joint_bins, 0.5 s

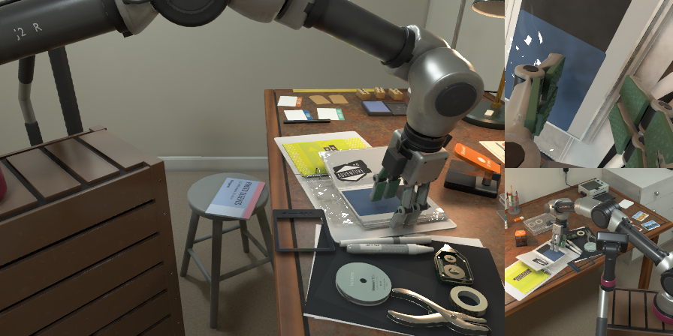R joints -53 68 47 15 68 -17, 721 513 34, -21 11 -97, 87 -43 -24, 56. Camera 979 -101 440, -63 62 -47, 70 71 -1

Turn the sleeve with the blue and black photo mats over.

128 126 133 129 124 130 128
